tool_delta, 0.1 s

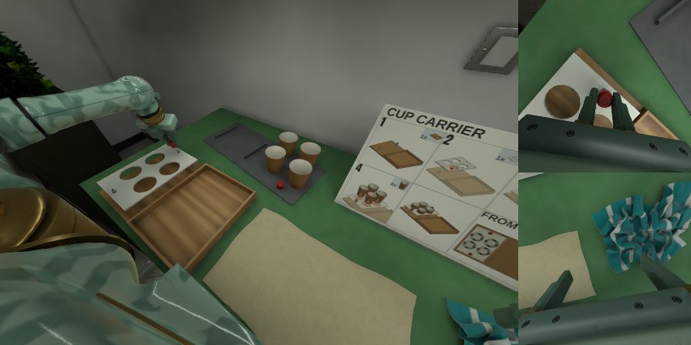R 390 309 -13, 0 100 0, 83 0 -56, 110. L -315 378 519, 3 96 28, 100 0 -9, 23. Base. Head 34 46. Camera 485, 0 72 70, 100 0 0

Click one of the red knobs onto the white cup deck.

R500500500 L499502514500500500477 B500500500
